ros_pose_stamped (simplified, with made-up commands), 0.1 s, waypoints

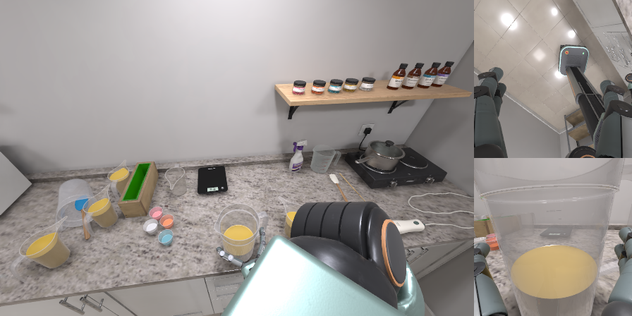R 317 -369 114, 87 -47 14, -47 -88 0, 126, tips 0 -91 135, 12 89 137, -12 89 137. L 313 327 574, 0 0 -100, 0 -100 0, 126, tips 0 75 145, 12 -74 147, -12 -74 147. Camera 104 -68 802, 48 -62 -62, -79 -61 0
right_pose: {position: {x: 0.3170, y: -0.3688, z: 0.1143}, orientation: {x: 0.636, y: -0.160, z: 0.732, w: 0.183}}
right_gripper: {position: 0.1261}
right_thumb: {thumb_x: 0.0000, thumb_y: -0.0914, thumb_z: 0.1346}
right_index: {index_x: 0.0115, index_y: 0.0895, index_z: 0.1370}
right_middle: {middle_x: -0.0115, middle_y: 0.0895, middle_z: 0.1370}
left_pose: {position: {x: 0.3134, y: 0.3273, z: 0.5739}, orientation: {x: 1.000, y: 0.000, z: 0.000, w: 0.001}}
left_gripper: {position: 0.1261}
left_thumb: {thumb_x: 0.0000, thumb_y: 0.0752, thumb_z: 0.1454}
left_index: {index_x: 0.0115, index_y: -0.0741, index_z: 0.1465}
left_middle: {middle_x: -0.0115, middle_y: -0.0741, middle_z: 0.1465}

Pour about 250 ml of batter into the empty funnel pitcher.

right_pose: {position: {x: 0.3213, y: -0.3716, z: 0.1149}, orientation: {x: 0.638, y: -0.155, z: 0.732, w: 0.183}}
right_thumb: {thumb_x: 0.0000, thumb_y: -0.0874, thumb_z: 0.1376}
right_index: {index_x: 0.0115, index_y: 0.0843, index_z: 0.1397}
right_middle: {middle_x: -0.0115, middle_y: 0.0843, middle_z: 0.1397}
left_pose: {position: {x: 0.3127, y: 0.3281, z: 0.5739}, orientation: {x: 1.000, y: 0.000, z: 0.000, w: 0.001}}
